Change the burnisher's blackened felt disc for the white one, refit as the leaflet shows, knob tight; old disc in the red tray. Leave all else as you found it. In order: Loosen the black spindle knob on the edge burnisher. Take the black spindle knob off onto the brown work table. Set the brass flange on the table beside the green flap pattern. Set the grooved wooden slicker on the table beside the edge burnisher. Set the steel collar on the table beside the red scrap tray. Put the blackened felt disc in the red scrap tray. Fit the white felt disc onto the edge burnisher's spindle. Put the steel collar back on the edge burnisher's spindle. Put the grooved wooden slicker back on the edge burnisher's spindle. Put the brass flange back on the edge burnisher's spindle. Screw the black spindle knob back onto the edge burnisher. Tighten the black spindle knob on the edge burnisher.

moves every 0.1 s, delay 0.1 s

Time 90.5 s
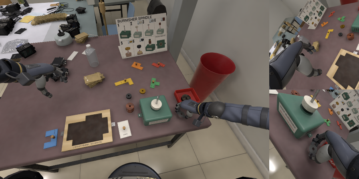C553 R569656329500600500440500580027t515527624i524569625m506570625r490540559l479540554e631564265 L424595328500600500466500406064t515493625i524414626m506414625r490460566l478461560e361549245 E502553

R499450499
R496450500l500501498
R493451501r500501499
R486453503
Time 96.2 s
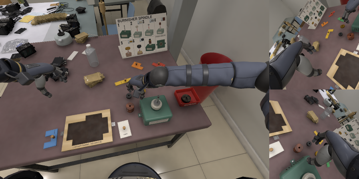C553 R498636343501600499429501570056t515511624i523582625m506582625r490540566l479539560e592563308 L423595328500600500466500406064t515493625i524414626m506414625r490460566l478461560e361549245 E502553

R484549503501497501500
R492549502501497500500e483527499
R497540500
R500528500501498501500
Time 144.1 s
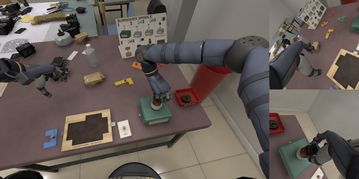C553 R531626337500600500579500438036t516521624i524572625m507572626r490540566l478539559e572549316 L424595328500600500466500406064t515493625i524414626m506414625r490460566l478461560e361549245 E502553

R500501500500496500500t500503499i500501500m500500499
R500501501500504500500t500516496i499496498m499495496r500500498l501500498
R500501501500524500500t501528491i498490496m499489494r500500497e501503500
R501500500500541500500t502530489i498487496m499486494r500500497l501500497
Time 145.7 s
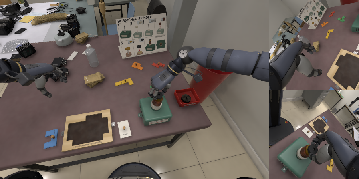C553 R531626338501600500401501483028t514525624i524568625m506568625r490542556l478542551e610551297 L423595328500600500466500406064t515493625i524414626m506414625r490460566l478461560e361549245 E502553

R501500499501537501500
R501500499501530500500
R501501499500527500500e499472499
R501500499500520500500
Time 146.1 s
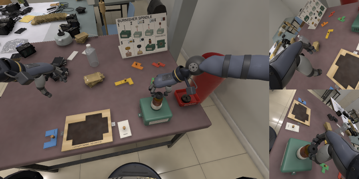C553 R531626338500600500405500532028t515525624i524568625m506568625r490543556l478542551e613541294 L423595328500600500466500406064t515493625i524414626m506414625r490460566l478461560e361549245 E502553

R501500499500510500500
hold
hold
hold
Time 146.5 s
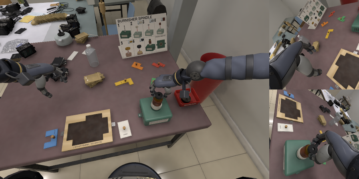C553 R531626337500600500408500540028t515525624i524569625m506568625r490543556l478542551e613538294 L424595328500600500466500406064t515493625i524414626m506414625r490460566l478461560e361549245 E502553

R501500499500509500500t506531489i497483495e502499498
R501501498500518500500e508510494
R501501498500523500500e511521492
R501501498500527500500
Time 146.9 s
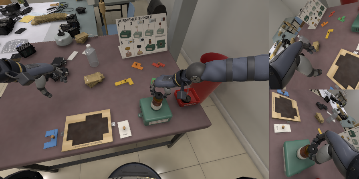C553 R531627337500600500419500559028t515525624i523569625m505568625r490543556l478542551e616543292 L424596328500600500466500406064t515493625i524414626m506414625r490460566l478461560e361549245 E502553

R501501499500529500500
R500500499500530500500
R500500499500530499500
R500500499500529499500
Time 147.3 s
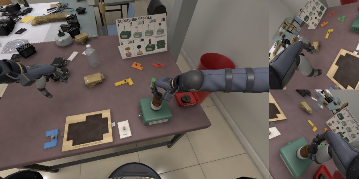C553 R531627337500600500448500585028t515526624i523569625m505568625r490543556l478542551e616553292 L423596328500600500466500406064t515493625i524414626m506414625r490460566l478461560e361549245 E502553

R501500500501529500500e489512510
R501500500501529500500
R501500500500529499500
R501500500499530500500e479509516
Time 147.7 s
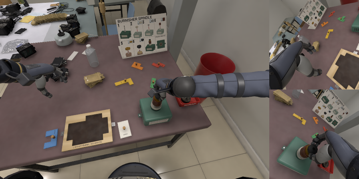C553 R531627337500600500493500600027t513526624i524568625m506568625r490543556l478542551e610558297 L423596328500600500466500406064t515493625i524414626m506414625r490460566l478461560e361549245 E502553

R501500500500530500500
R501500500500529499500t510530489
R501500500500526499500t512531489e478506514
R501500500500499500500
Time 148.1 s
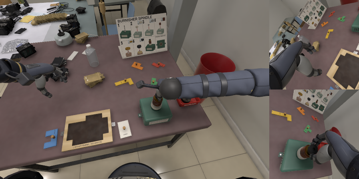C553 R531627337500600500530500595027t509526624i524567625m506568625r490543556l478542551e601561303 L424595328500600500466500406064t515493625i524414626m506414625r490460566l478461560e361549245 E502553

Rt515531488
hold
R500500500
hold
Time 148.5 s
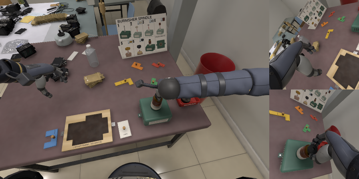C553 R531627337500600500524500597027t513525624i524568625m506567625r490543556l478542551e603560302 L423595328500600500466500406064t515493625i524414626m506414625r490460566l478461560e361549245 E502553

hold
R500500500500506500500
R500500500500515500500
R500500500500520500500
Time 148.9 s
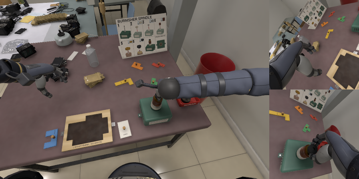C553 R531627337500600500530500595027t512526624i524568625m506567625r490543556l478542551e601561303 L423596328500600500466500406064t515493625i524414626m506414625r490460566l478461560e361549245 E502553

R500500500500521500500t515531488
R500500500500521500500
R500500500500521500500
R500500500500515500500t518532487i497483494
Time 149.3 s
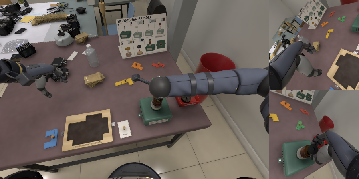C553 R531627337499600501556500583027t509526623i524567625m506568625r490543556l478542551e595566306 L423596328500600500466500406064t515493625i524414626m506414625r490460566l478461560e361549245 E502553

hold
Rt521532487
hold
R500500500500503500500
R500500500500509500500e493499504
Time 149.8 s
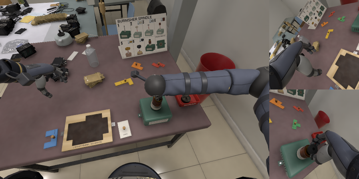C553 R531627337500600501563500578026t509526623i525567625m506568625r490543556l478542551e594566306 L423596328500600500466500406064t515493625i524414626m506414625r490460566l478461560e361549245 E502553

R500500500500516500500e487494508
R500500500499514500500
hold
R500500500500504500500
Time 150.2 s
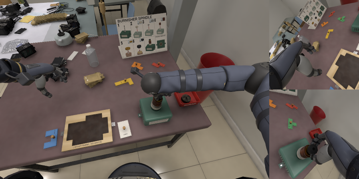C553 R531627337500600500573500568026t508526623i525567625m506568625r490543556l478542551e591564308 L423595328500600500466500406064t515493625i524414626m506414625r490460566l478461560e361549245 E502553

hold
Rt522532487i495482494
Rt515529490i496483495m499486495e497496502
R500500500500502500500t510513497i498493498m499493498
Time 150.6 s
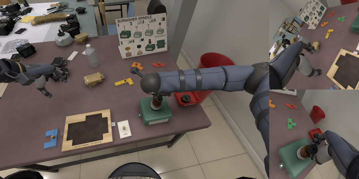C553 R531627337500600501574500567026t508526623i524567625m506568625r490543556l478542551e590564309 L423595328500600500466500406064t515493625i524414626m506414625r490460566l478461560e361549245 E502553

Rt500499500i501500500m500501500e498494502
R500499499500501500500t501498500i501502500m500502500
Rt502500500i500501500m501500500e499493502
R500491500t502499500i500501500m500501500e497483504
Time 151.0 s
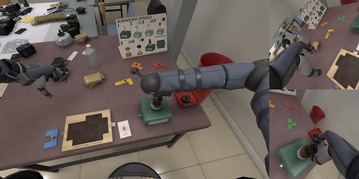C553 R531626337500600501574500567031t507524623i526569625m506570626r490543556l478542551e590561309 L423596328500600500466500406064t515493625i524414626m506414625r490460566l478461560e361549245 E502553

R500480500499500500500t501496500i500504500m500504500e499474504
R504471501499498500500t504486500i500514500m500512500r500498504l500498504e506473500
R511468503500495500500t506487501i499512500l500499503e517475494
R520472505500490500500t505493501i498507500r500498506l501498505e526477487
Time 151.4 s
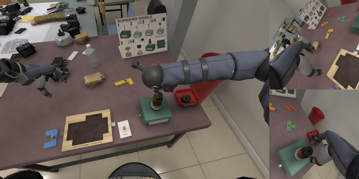C553 R534614338500600501570500571055t512511624i525581625m506581626r490541559l478540554e593550309 L424595328501600500466500406064t515493625i524414626m506414625r490460566l478461560e361549245 E502553

R527479506500486500500l501499503
R531483507500484500500t502501500r500500504
R532484508500483500500r500500502l500500502
R532485508500483500500r500500502
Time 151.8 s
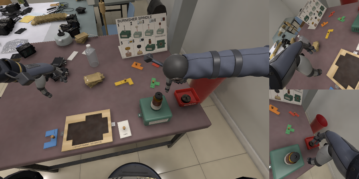C553 R545607341500600500553500585055t515511624i524582625m506582626r490541564l478539557e609543298 L423595328500600500466500406064t515493625i524414626m506414625r490460566l478461560e361549245 E502553

R531486508500484500500r500500502l500500502
R525488507500487500500
R518491505500491500500l501500501
R510495502500495500500l501500501
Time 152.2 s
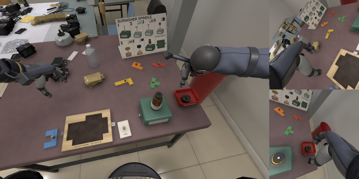C553 R557602344500600500536500593055t515512624i524582625m506582626r490541566l478539559e621542286 L423595328500600500466500406064t515493625i524414626m506414625r490460566l478461560e361549245 E502553

R503498501
hold
hold
hold
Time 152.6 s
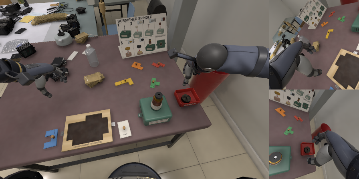C553 R558601344500600500534500594055t515512624i524582625m506582626r490541566l479539559e622542285 L423595328500600500466500406064t515493625i524414626m506414625r490460566l478461560e361549245 E502553

hold
hold
hold
hold
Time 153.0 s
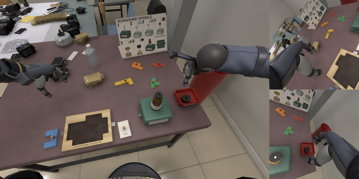C553 R558601344500600500534500594055t515512624i524582625m506582626r490541566l479539559e622542285 L423595328500600500466500406064t515493625i524414626m506414625r490460566l478461560e361549245 E502553

hold
hold
hold
hold
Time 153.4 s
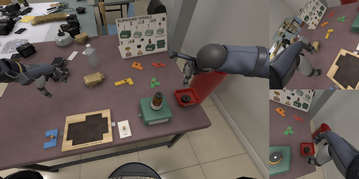C553 R558601344500600500534500594055t515512624i524582625m506582626r490541566l479539559e622542285 L423595328500600500466500406064t515493625i524414626m506414625r490460566l478461560e361549245 E502553

done
